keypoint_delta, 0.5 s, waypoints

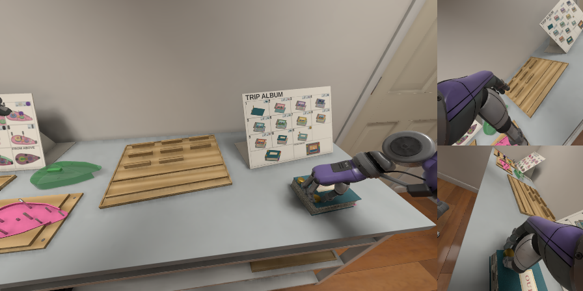R 294 391 270, 1 100 0, -95 1 32, 12, tips 14 34 123, 24 61 125, 6 63 124, -10 40 59. L -344 90 160, 0 100 0, -16 0 -99, 96, tips 15 12 123, 21 -106 124, 4 -106 125, -13 -107 122. Base. Head 9 36. Camera 452, 0 59 80, 100 0 0

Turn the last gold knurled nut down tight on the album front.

R500499499477500492523500508t503515495i498492497m500493497r500502497 L500500500 B500500500 E499500
